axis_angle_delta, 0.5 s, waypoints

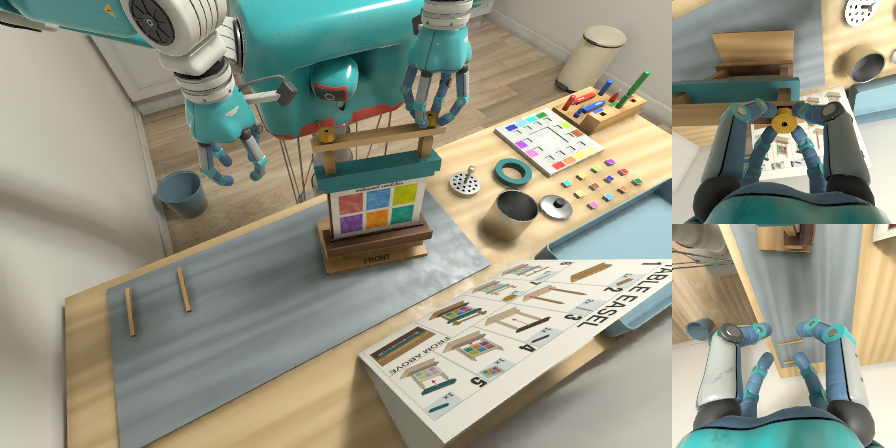R 407 -291 306, 0 0 -100, 59 -81 0, 40, tips 0 -27 123, 27 0 123, 0 27 123, -27 0 123. L 431 16 321, 20 -4 -98, -52 84 -14, 28, tips 0 21 122, 20 0 122, 0 -20 123, -21 0 123. Base. Camera 772 -273 646, -52 19 -83, 37 93 -2

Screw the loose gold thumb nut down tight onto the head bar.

right position: 0.0 0.0 0.0; gripper: 4.0; thumb: 0.0 0.0 0.0; index: 0.0 0.0 0.0; middle: 0.0 0.0 0.0; ring: 0.0 0.0 0.0
left position: 0.0 0.1 0.0; rotation: -0.20 0.04 0.98 64.1; gripper: 3.5; thumb: 0.0 0.3 0.0; index: 0.4 0.0 0.0; middle: 0.0 -0.4 0.0; ring: -0.3 0.0 0.0
base: 0.0 0.0 0.0
